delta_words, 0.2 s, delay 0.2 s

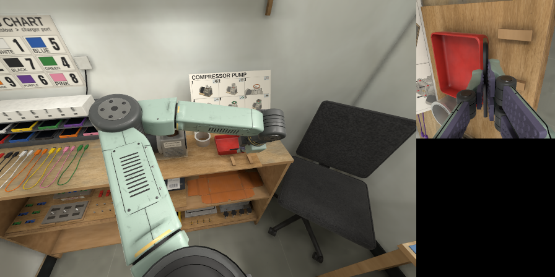R 141 466 453, -10 86 50, 13 51 -85, 4. Base. Head -11 42. Camera 554, 0 67 74, 100 0 0

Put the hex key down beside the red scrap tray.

R right 7 down 37 near 5 tipaway 4 close 4 B500500500
